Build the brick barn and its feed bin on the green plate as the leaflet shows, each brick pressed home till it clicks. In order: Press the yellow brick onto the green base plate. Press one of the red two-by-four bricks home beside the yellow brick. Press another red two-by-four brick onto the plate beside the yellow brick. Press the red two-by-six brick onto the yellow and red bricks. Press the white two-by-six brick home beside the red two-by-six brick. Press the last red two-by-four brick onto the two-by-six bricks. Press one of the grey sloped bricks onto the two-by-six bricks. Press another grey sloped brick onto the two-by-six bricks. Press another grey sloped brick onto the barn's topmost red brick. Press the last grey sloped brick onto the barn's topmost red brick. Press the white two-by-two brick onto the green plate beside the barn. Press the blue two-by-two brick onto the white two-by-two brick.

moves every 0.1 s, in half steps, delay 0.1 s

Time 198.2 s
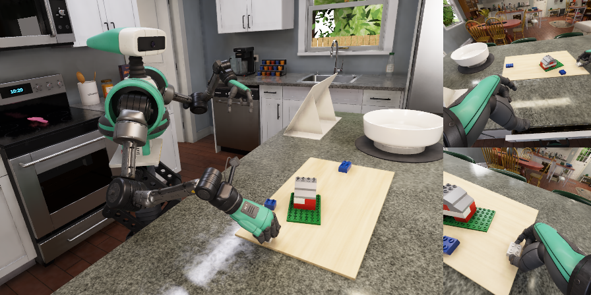C521 R522628424520591536588500452012t516529624i515568625m507543571r490540562l479539557e421610455 L514578562484587454405500532051t515498624i515408625m506457574r490460566l479461560e464588651

R506458503500498500500m500500497r500500497l501501498
R526444514501494501500
R551438526501490501500m500500497r500501497l500500498
R571442535500486500500
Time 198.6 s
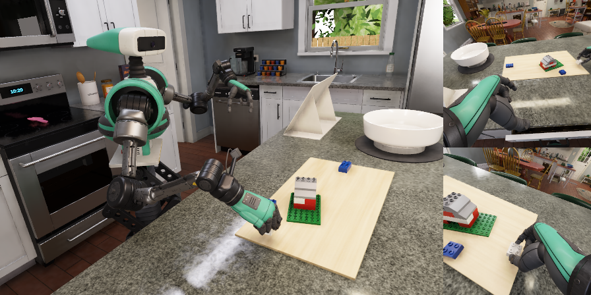C521 R524620425519591536589500454012t516529624i515568625m507543567r490540559l479540554e424607453 L514578562484587454405500532051t515498624i515408625m506457574r490460566l479461560e464588651

R583450540500484500500m500500497l500501498
R589458543500484500500
R589468543501484499500t504539481m500501498r499501499l500501499
R583482540501486499500
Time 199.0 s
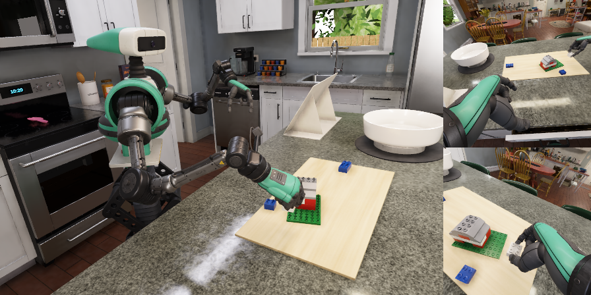C521 R541609433514591538593501464012t516529624i515568625m507543564r491541557l479541552e438598447 L514578562484587454405500532051t515498624i515408625m506457574r490460566l479461560e464588651

R575498537500488497500
R550524525500492497500m500501500r500502499
R525546512500496497500
R507558505
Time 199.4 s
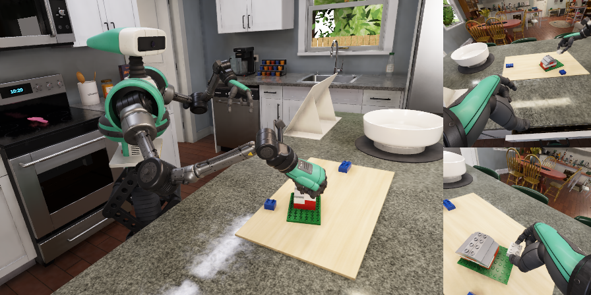C521 R556609441510591540596501473012t516529624i515568625m507545563r490542556l478541551e451593447 L514578562484587454405500532051t515498624i515408625m506457574r490460566l479461560e464588651

R501554501
R500542500500500500500
R500528500
R500514500
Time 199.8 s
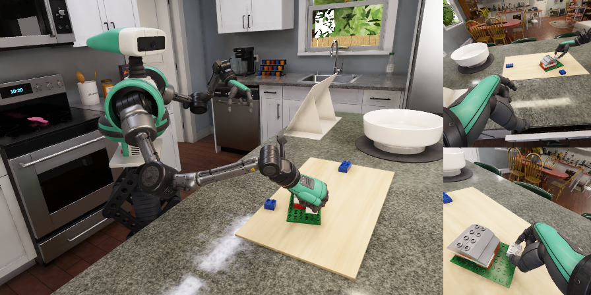C521 R557619441511591540597500474013t516529624i515568625m507545563r490543556l478541551e450596450 L514578561484587454405500532051t515498624i515408625m506457574r490460566l479461560e464588651

R499506501
hold
hold
hold
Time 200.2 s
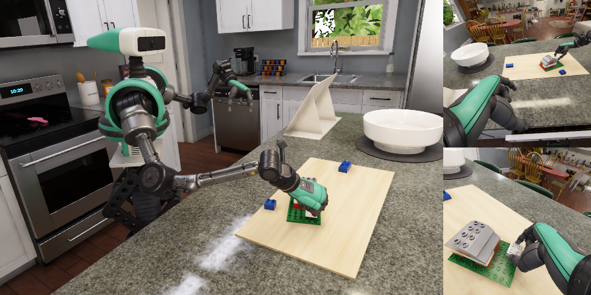C521 R557622442510591540597500474013t516529624i515568625m507545563r490543556l478541551e450597450 L514578562484587454405500532051t515498624i515408625m506457574r490460566l479461560e464588651

R500498500
hold
R500496500
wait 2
Rt503539480i508458478
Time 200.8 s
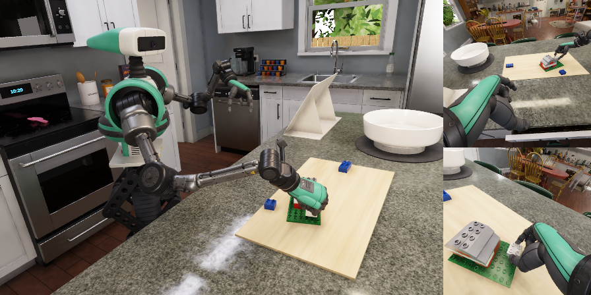C521 R557621442510591540597500474013t516529624i515568625m507545563r490543556l478541551e450597450 L514578562484587454405500532051t515498624i515408625m506457574r490460566l479461560e464588651

hold
R500500500
R496506498500498497500
R492512500499498496500
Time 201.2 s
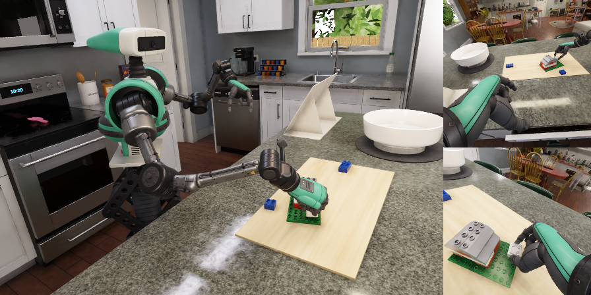C521 R557621442511591540597500474012t512529623i516569625m507545563r490543556l478541551e450597450 L514578562484587454405500532051t515498624i515408625m506457574r490460566l479461560e464588651

R490512498499500496500
R493510498t508539481
R497510500
R500508500
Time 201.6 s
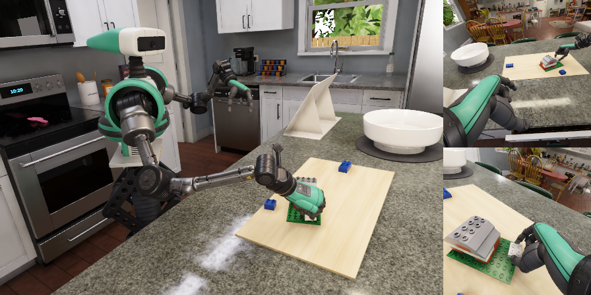C521 R556624441513591539597498474012t511529623i516569625m507545563r490543556l478541551e447599450 L514578562484587454405500532051t515498624i515408625m506457574r490460566l479461560e464588651

hold
R500504500t510539481
R500506500500498500500
hold
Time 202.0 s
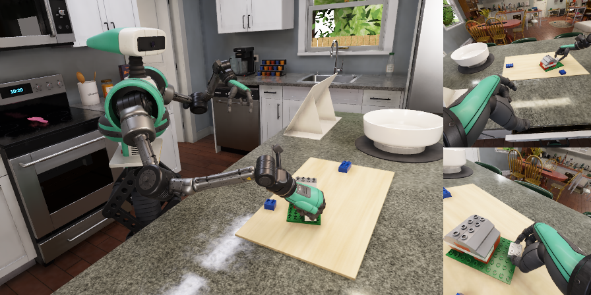C521 R556625441513591539597497475013t513529624i516568625m507545563r490543556l478541551e447599450 L514578562484587454405500532051t515498624i515408625m506457574r490460566l479461560e464588651

R500504500500500500500
hold
hold
R500502503501508501500
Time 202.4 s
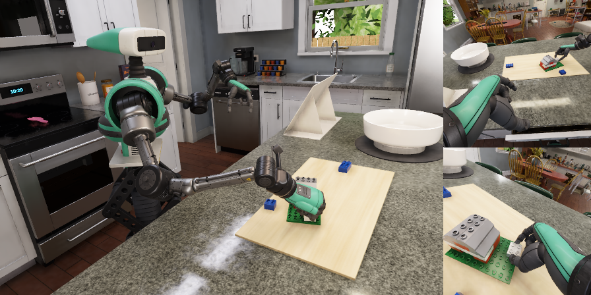C521 R556625441513591539597497475013t515529624i516568625m507545563r490543556l478541551e447599450 L514578562484587454405500532051t515498624i515408625m506457574r490460566l479461560e464588651

R500500503500514503500
R500500503500514503500
R498500504501512501500
R500502503501508501500
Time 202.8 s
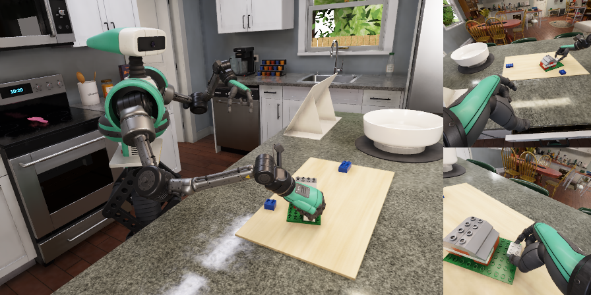C521 R556625441515591539594499467013t515529624i516568625m507545563r490543556l478541551e446600450 L514578562484587454405500532051t515498624i515408625m506457574r490460566l479461560e464588651

R500504500
hold
hold
hold
hold
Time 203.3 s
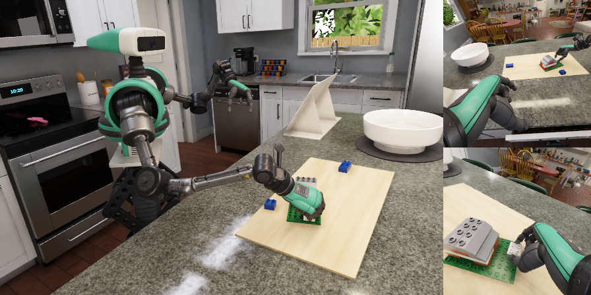C521 R556625441515591539593499465013t515529624i516568625m507545563r490543556l478541551e445600451 L514578562484587454405500532051t515498624i515408625m506457574r490460566l479461560e464588651

hold
R500510500503496500500
R501516499506494500500
R501522499504494502500
R501526501501498504500
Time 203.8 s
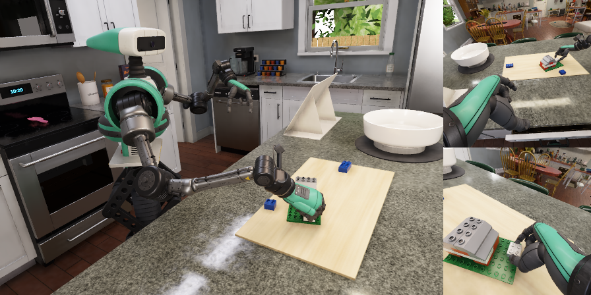C521 R556625441515590541594500467013t515529624i516568625m507545563r490543556l478541551e446600451 L514578562484587454405500532051t515498624i515408625m506457574r490460566l479461560e464588651

R503526503500500506500
R503528503501500507500
R501528504501500504500t507540480i507459479
R500528503500500500500t505541480i506460480
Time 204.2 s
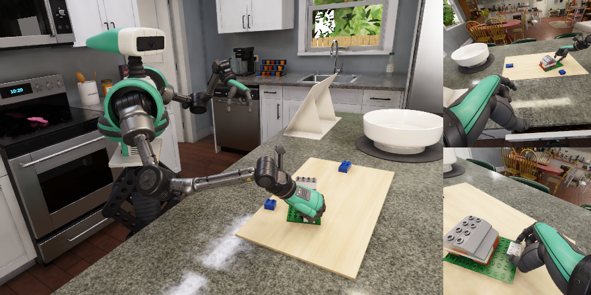C521 R556626441513590541595501467013t515528624i516568625m507545563r490543556l478541551e447600451 L514578562484587454405500532051t515498624i515408625m506457574r490460566l479461560e464588651

R499528501497500497500
R499526499497500497500
R499526499499500499500
hold
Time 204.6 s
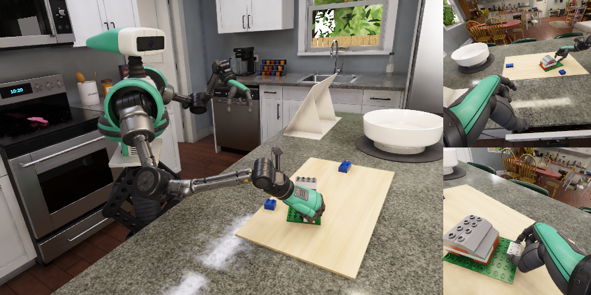C521 R556626441517590540595497468013t516529624i516568625m507545563r490543556l478541551e446601451 L514578562484587453405500532051t515498624i515408625m506457574r490460566l479461560e464588651

R503526500501500507500
R503526500503500509500
R501518501
R501510501
